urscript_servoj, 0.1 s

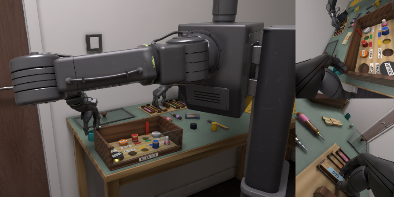R joints 64 65 -94 57 141 -53 -99, 504 -467 19, 7 -4 -100, 47 88 0, 9, tips 13 27 104, 20 49 105, 5 49 105, -9 36 47, -18 35 43. L joints 85 52 -105 109 95 -41 -24, 464 119 114, -1 4 -100, -26 97 4, 53, tips 13 -6 104, 20 -72 105, 6 -72 105, -8 -33 56, -18 -33 49. Torso joints 770. Base. Camera -148 740 500, 49 -82 -31, -86 -51 0
servoj([1.1130, 1.1417, -1.6415, 0.9863, 2.4571, -0.9207, -1.7202]) # right
rq_move(226) # right
set_thumb([0.013, 0.027, 0.104]) # right
set_index([0.020, 0.049, 0.105]) # right
set_middle([0.005, 0.049, 0.105]) # right
set_ring([-0.009, 0.036, 0.047]) # right
set_little([-0.018, 0.035, 0.043]) # right
servoj([1.4898, 0.8991, -1.8273, 1.8996, 1.6521, -0.7130, -0.4162]) # left
rq_move(87) # left
set_thumb([0.013, -0.006, 0.104]) # left
set_index([0.020, -0.072, 0.105]) # left
set_middle([0.006, -0.072, 0.105]) # left
set_ring([-0.008, -0.033, 0.056]) # left
set_little([-0.018, -0.033, 0.049]) # left
set_torso([0.770])
set_base([0.000, 0.000, 0.0000])

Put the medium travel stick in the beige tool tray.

servoj([1.1109, 1.1449, -1.6401, 0.9863, 2.4589, -0.9223, -1.7240]) # right
rq_move(255) # right
set_thumb([0.013, 0.034, 0.102]) # right
set_index([0.019, 0.045, 0.104]) # right
set_middle([0.005, 0.046, 0.104]) # right
set_ring([-0.009, 0.036, 0.046]) # right
rq_move(89) # left
set_ring([-0.008, -0.034, 0.055]) # left
set_base([0.000, 0.000, 0.0001])
